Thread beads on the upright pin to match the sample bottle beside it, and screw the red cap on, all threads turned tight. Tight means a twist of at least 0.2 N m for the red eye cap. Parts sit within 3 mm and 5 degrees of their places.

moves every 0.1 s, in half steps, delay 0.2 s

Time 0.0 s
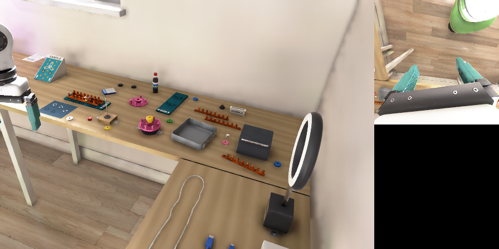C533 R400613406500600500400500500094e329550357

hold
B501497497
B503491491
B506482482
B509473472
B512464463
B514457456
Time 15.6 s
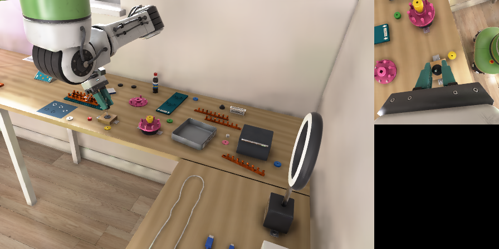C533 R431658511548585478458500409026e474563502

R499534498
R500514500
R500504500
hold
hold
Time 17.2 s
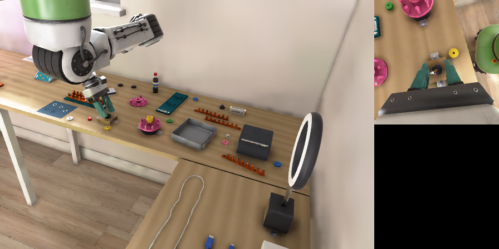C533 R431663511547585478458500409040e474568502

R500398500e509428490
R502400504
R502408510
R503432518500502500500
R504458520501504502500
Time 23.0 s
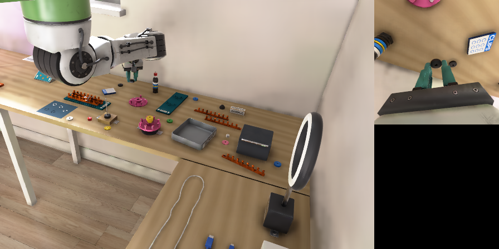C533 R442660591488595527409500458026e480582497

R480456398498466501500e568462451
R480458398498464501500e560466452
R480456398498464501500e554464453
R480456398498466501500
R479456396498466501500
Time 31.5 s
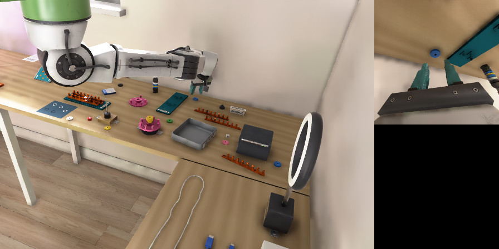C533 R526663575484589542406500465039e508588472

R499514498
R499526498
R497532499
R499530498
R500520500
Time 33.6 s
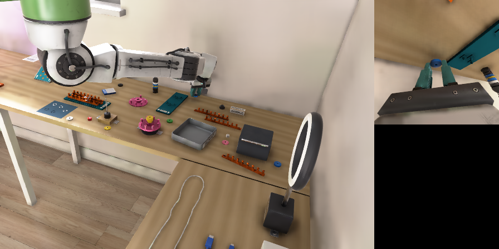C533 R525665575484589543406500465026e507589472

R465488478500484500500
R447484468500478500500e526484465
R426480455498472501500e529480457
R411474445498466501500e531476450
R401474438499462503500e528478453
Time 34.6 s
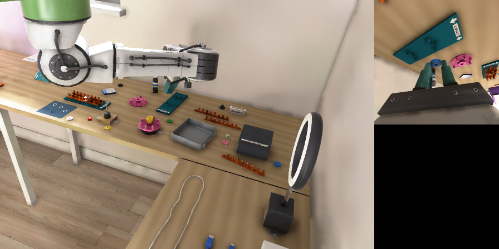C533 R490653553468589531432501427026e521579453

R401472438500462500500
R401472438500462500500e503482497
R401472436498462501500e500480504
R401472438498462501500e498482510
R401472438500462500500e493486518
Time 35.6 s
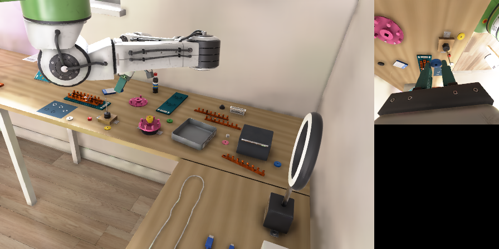C533 R438639520455589503494500400026e521570454

R466490477498486501500
R482498488498492501500
R491510493500496500500
R494516496
R495512498
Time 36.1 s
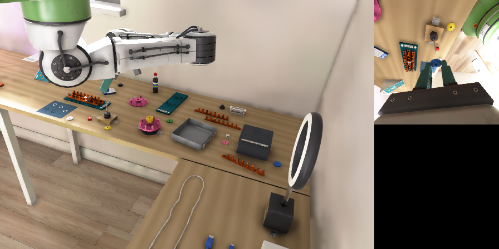C533 R428636512455589496509500400026e518568460

hold
hold
R502500499
hold
R502506499
R503514501
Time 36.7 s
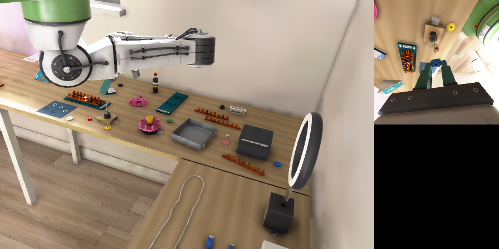C533 R427638512455589496509500400026e518570460

R504520500
R502522499
R500522500
R500522500e497508503
R500530500e500512500
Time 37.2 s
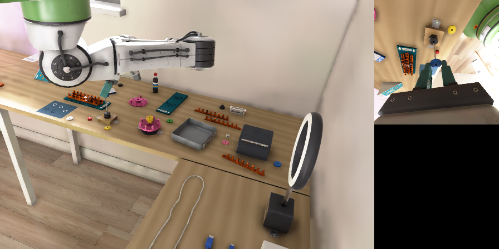C533 R428642512455589496509500400026e518573460

R500544500e498522501
R500558500
R500564500
R499558498
R499544498
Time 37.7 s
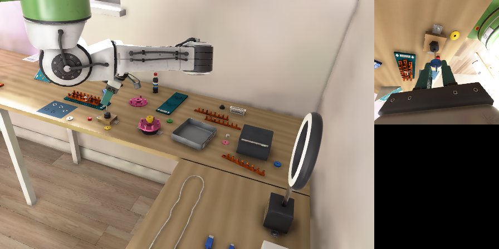C533 R428652512455589496509500400026e517578460

R500526500
hold
R500502500
hold
hold
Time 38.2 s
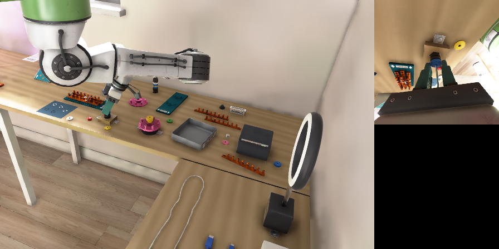C533 R427662512455589496509500400026e516585460

hold
R500498500500500500514
hold
hold
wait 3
R500498500
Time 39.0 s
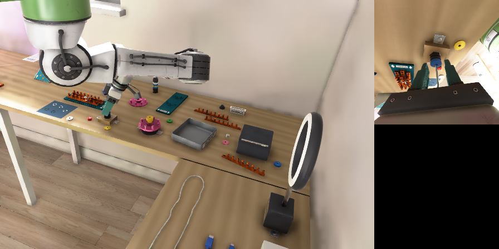C533 R427662512455589496509500400040e516585460

R500488500
R500470500
R500442500e507458501
R499422498e509442501
R501418497
R500426496500498500500
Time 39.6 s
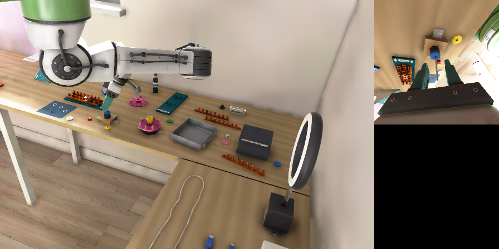C533 R428651512455589496509500400040e517577460

R501448493500494500500
R502470488499490498500
R504482483500482496500
R504482474501474493500
R507486466502468490500
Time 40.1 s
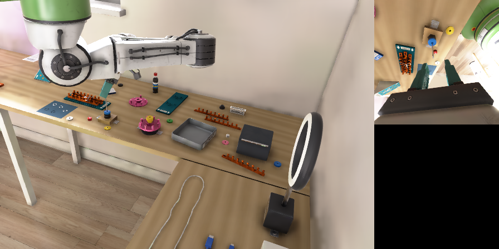C533 R428640510457590494514500401040e518570459

R508490462504464489500e495466509
R508490462504462489500e495466509
R508492462504462489500
R509504466504464489500
R507514471505466491500
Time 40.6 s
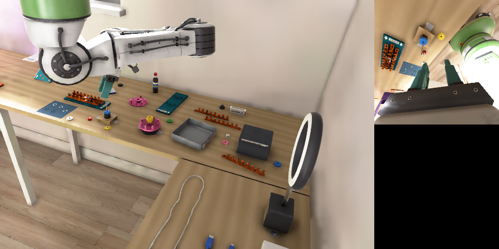C533 R430636501468594485543501410040e518563461

R504526479503470492500
R503532488504474494500
R503544492507472495500
R504554494508468494500
R504564494509464492500e485526526
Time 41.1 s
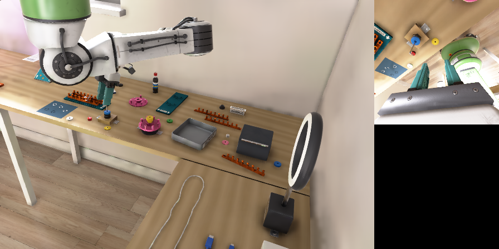C533 R432642495479596482567500426040e516563464

R505568496509464492500
R504570498508466494500
R503564501508470494500
R503550501507478495500
R500530500504486498500
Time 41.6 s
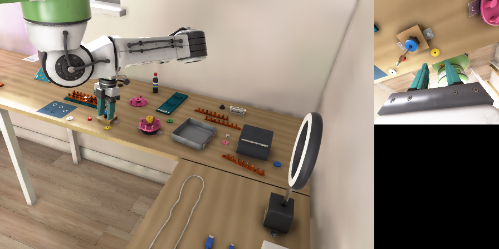C533 R433660494491598484587500450040e512571470

R500514500502494499500
hold
hold
hold
R500506500
R500512500
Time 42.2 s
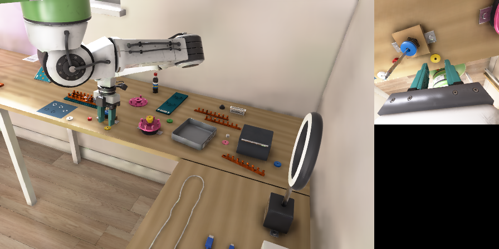C533 R433666495494599486591500458040e510576472

R500522500
R501528502
R498526501e495512504
R498518501
hold
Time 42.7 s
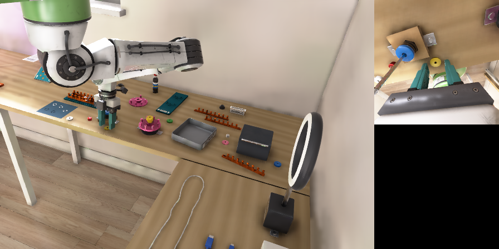C533 R433671495494599486591500458040e510579472

R502502499
hold
hold
hold
R500500500500500500460
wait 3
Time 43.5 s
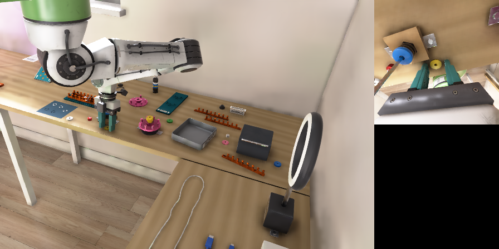C533 R433672495494599486591500458040e509580473

hold
hold
R500492500
R500478500
R500454500
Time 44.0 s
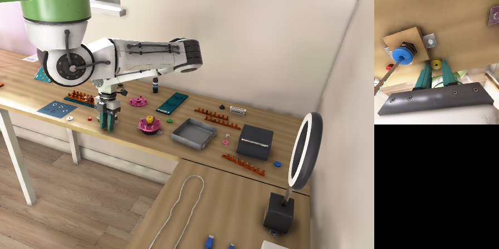C533 R433672495494599486591500458027e509580473

R498428501
R499410503
R497406503
R498420505500502500500
R497442508500508500500e497454499
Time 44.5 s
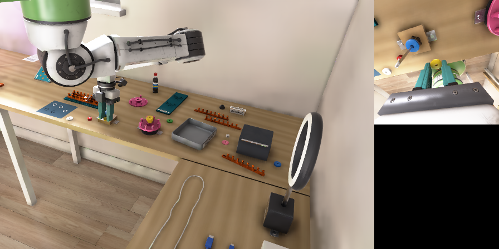C533 R433656495494599487591500458027e511567472

R497458512500518500500
R494462518500528500500
R495468524498534501500
R492476527498534501500
R492482527500530500500
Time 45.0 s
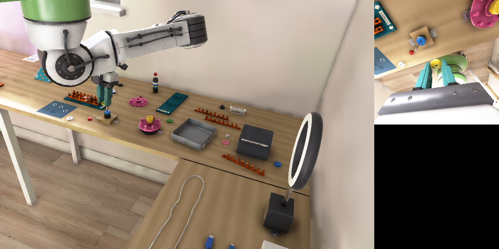C533 R432643498492599488585500447027e511559471

R492486527502524499500
R493484529500522500500
R491480534500524500500
R491480534500524500500e487488514
R493488525500518500500e490490511
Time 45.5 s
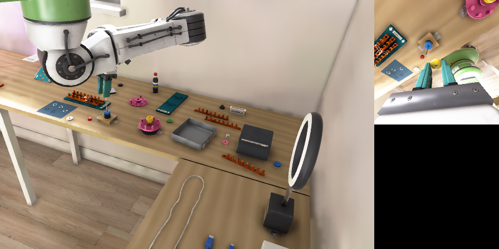C533 R430638505489599490569500427027e510558472

R496500515500510500500e494498507
R499512507e496510506
R500514504500502500500e501506502
Re497504503
hold
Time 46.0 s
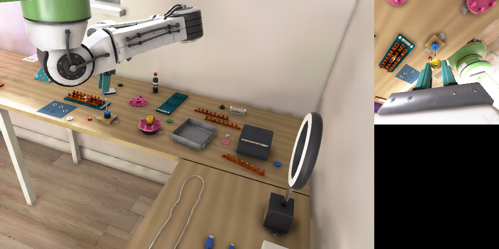C533 R428636511488599491558500419027e508557475

hold
hold
R500512500
R500524500
R500530500
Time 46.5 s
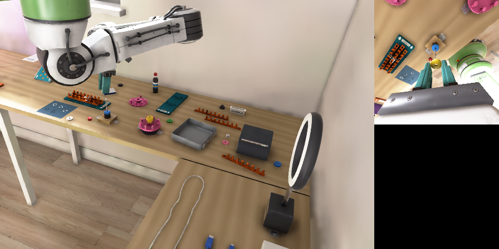C533 R428637511488599491558500418027e508557475

R500528500
R500524500
R500522500
R500528500
R501540497
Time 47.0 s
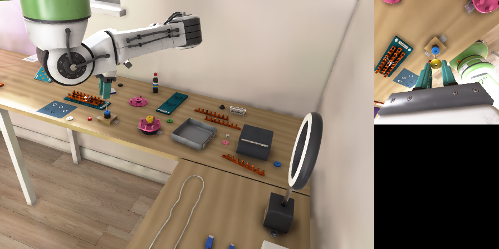C533 R428644511488599491558500418027e508562476

R499554498
R500562500e492538508
R500554500e492528508
R502536499
R500518500
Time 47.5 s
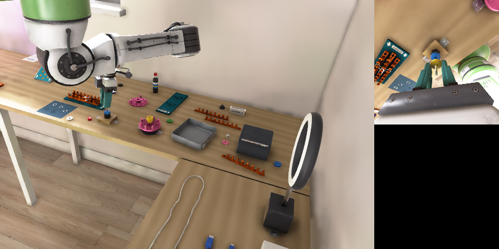C533 R428656511488599491558500418027e507570477

hold
hold
R500500500502500499513
hold
R500498500500500500500
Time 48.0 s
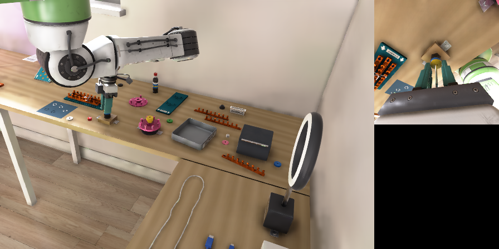C533 R428661511488599491558500418027e506573477

hold
hold
hold
R500498500
R500486500
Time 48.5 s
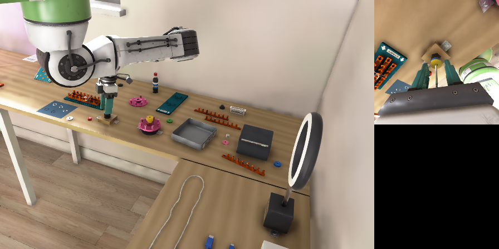C533 R428661511488599491558500418040e506573477

R499470498
R500442500
R500416500
R502396499e508428488
R505390496e506424484
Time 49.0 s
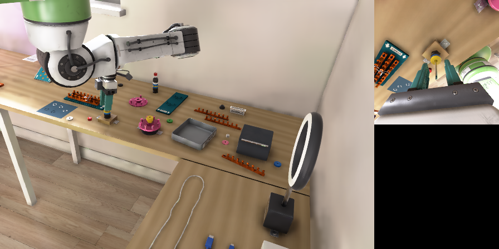C533 R428655511488599491558500418040e507569477

R518396492e513426470
R530408489e518436460
R534434488498502501500
R532460488498508501500
R538478488500518500500
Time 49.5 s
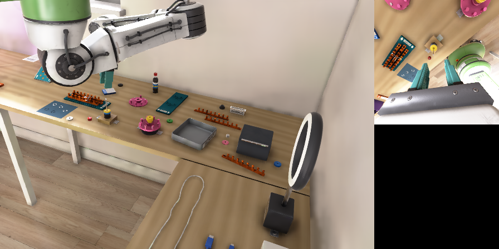C533 R433626510488599492557500418040e511549468

R549484483500528500500
R572492476500534500500e536486421
R591500469500536500500e541488402
R603506467500536500500e539492392
R607508465500536500500
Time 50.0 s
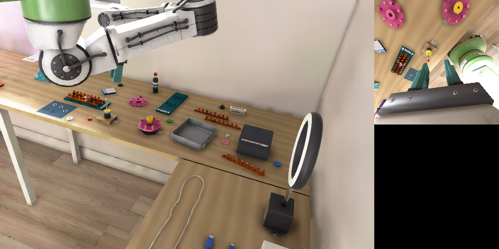C533 R445621506486599494542500409040e518546456

R608508462500538500500
R608508462500538500500
R609508464499536498500e509500400
R609510464499536498500e502496408
R607510465499538498500e498498414
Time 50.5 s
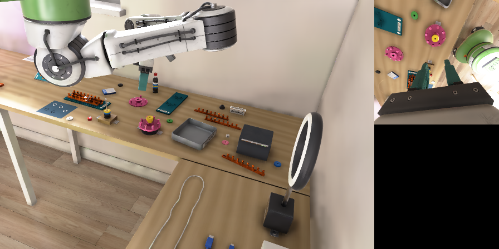C533 R472623497485599499509501400040e526546426

R609508464500538500500e494502420
R609508464500536500500e493506427
R609508464500536500500e491508434
R607508465499536498500e491506447
R609508464499536498500e490504452
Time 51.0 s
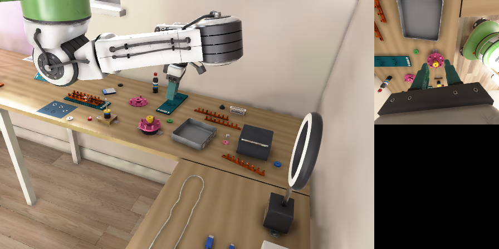C533 R504626486485599504472500404040e525547400

R609508464500534500500e492506460
R609508464500534500500e494510470
R608508462499532498500e495514474
R608510462499532498500e497512482
R609508464500534500500e500514489
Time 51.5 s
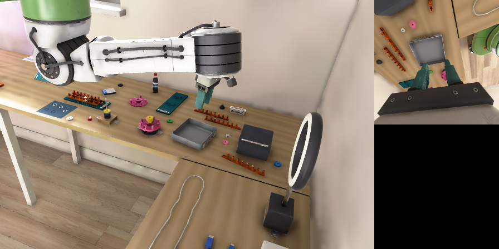C533 R530628478487599508446500416040e523549391

R609508466500534500500e501512497
R609508464499534498500
R608510462499532498500
R609508464499532498500e507518517
R609508464499534498500e508516525
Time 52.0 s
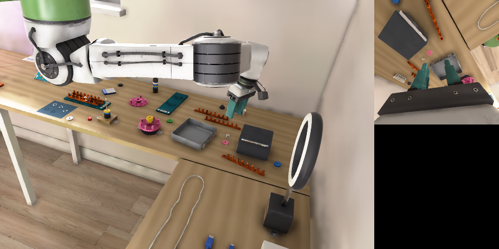C533 R562631467490599512421499439040e524554389

R605510466499536498500e511524530
R595514468500536500500e510528533
R575518477502532499500e509522531
R554522483499528498500e507520527
R543528488499522498500
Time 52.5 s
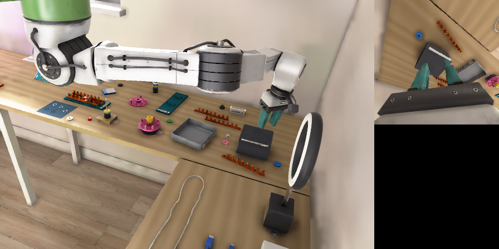C533 R586633459494599514407499463040e526559396

R539540490499514498500
R539562490499512498500
R536586489499512498500
R527598491500514500500e498564542
R515592494500512500500e497558538
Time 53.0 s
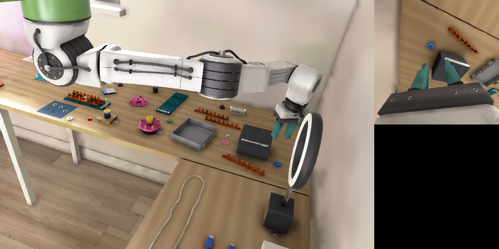C533 R599643455497599514402500481040e528568404

R506570499499510498500e495540524
R502544499499506498500e497524512
R500518500
hold
hold
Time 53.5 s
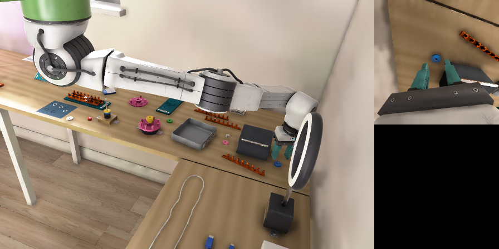C533 R603664454498599515400500491040e528581413

hold
hold
R500506500
R500516500
R500526500
R500530500
